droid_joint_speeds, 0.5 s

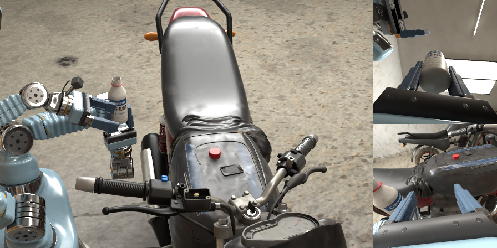R joints 9 -44 37 122 -30 44 -142, 338 -172 964, 91 -12 -40, -14 -99 0, 84. L joints 15 83 68 116 90 93 163, 379 -54 897, -1 0 100, 99 12 1, 55. Torso joints 243. Camera 82 -1582 1961, 26 77 -58, 95 -31 1

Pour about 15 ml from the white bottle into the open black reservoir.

[0.11, 0.02, 0.50, -0.09, 0.14, 0.03, 0.21, 0.00, 0.00, 0.00, 0.00, 0.00, 0.00, 0.00, 0.00, 0.48, -0.001]
